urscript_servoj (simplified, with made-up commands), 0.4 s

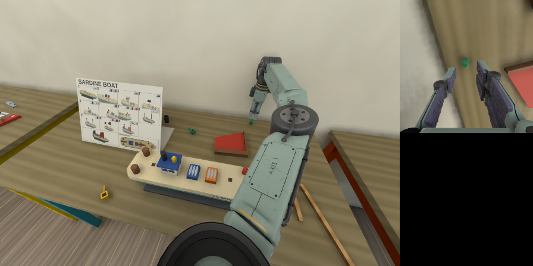R joints 31 103 -100 40 -74 93 110, 907 -135 875, 0 1 -100, -98 21 0, 36. Torso joints 601. Base. Head 12 44. Camera 236 17 1334, 70 15 -70, 21 -98 0
servoj([0.5408, 1.7894, -1.7484, 0.6896, -1.2895, 1.6267, 1.9174])
rq_move(178)
set_torso([0.601])
set_base([0.000, 0.000, 0.0000])
set_head([0.2114, 0.7694])

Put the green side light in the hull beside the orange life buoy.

servoj([0.5531, 1.7505, -1.7630, 0.7188, -1.3065, 1.5794, 1.9251])
